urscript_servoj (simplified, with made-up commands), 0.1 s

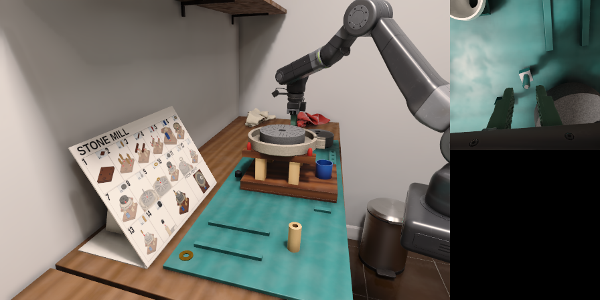R joints 22 55 58 0 67 -34, 622 -303 905, 0 0 -100, 21 -98 0, 28. Torso joints 446. Camera 206 862 1258, 52 -78 -35, -84 -55 -2
servoj([0.3919, 0.9514, 1.0203, -0.0022, 1.1710, -0.5976])
rq_move(191)
set_torso([0.446])

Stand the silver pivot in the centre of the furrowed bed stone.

servoj([0.3914, 0.9598, 1.0290, -0.0043, 1.1494, -0.5959])
